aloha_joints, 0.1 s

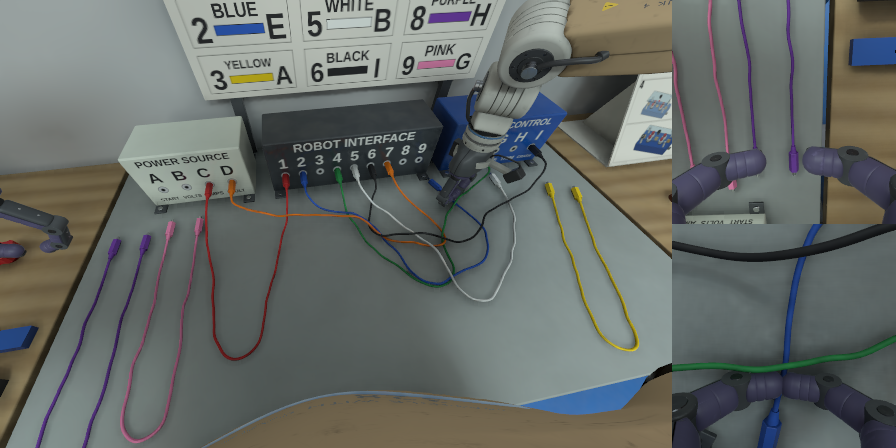R joints 121 36 -128 96 -67 20 27, 432 -323 1, 0 0 -100, -49 87 0, 0, tips 0 -8 131, 0 5 131. L joints 149 45 -128 117 -78 34 62, 345 340 125, 0 0 -100, 0 100 0, 23, tips 0 20 131, 0 -19 131. Torso joints 375. Base. Camera 108 -13 415, 59 -11 -80, -18 -98 0
[2.596, 0.792, -2.235, 2.041, -1.367, 0.592, 1.085, 0.18, 0.000, 0.020, 0.131, 0.000, -0.019, 0.131, 2.116, 0.622, -2.230, 1.669, -1.173, 0.343, 0.471, 0.00, 0.000, -0.008, 0.131, 0.000, 0.005, 0.131, 0.375, 0.000, 0.000, 0.000]

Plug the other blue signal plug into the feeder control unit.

[2.596, 0.792, -2.235, 2.041, -1.367, 0.591, 1.085, 0.18, 0.000, 0.021, 0.130, 0.000, -0.019, 0.131, 2.115, 0.621, -2.230, 1.668, -1.173, 0.344, 0.471, 0.00, 0.000, -0.008, 0.126, 0.000, 0.002, 0.124, 0.375, 0.000, 0.000, 0.000]
